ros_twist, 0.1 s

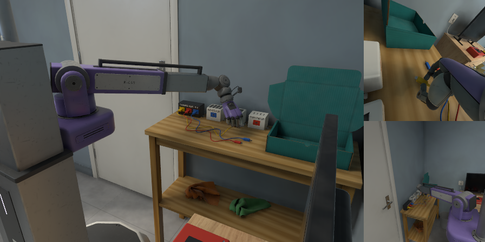R 574 -463 26, 16 -10 -98, -69 -72 -4, 0, tips 18 35 104, 19 59 104, 7 32 70, -8 28 64, -17 31 57. Base. Camera -532 -838 531, 79 49 -38, 53 -85 -1

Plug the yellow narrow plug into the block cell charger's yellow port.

twist: {linear: {x: 0.013, y: 0.052, z: 0.000}, angular: {x: 0.03, y: -0.03, z: 0.69}}
gripper: {position: 0.000}
thumb: {thumb_x: 0.000, thumb_y: 0.000, thumb_z: 0.000}
index: {index_x: 0.000, index_y: 0.000, index_z: 0.000}
middle: {middle_x: 0.000, middle_y: 0.000, middle_z: 0.000}
ring: {ring_x: 0.000, ring_y: 0.000, ring_z: 0.000}
little: {little_x: 0.000, little_y: 0.000, little_z: 0.000}
cmd_vel: {linear: {x: 0.000, y: 0.000}, angular: {z: 0.00}}
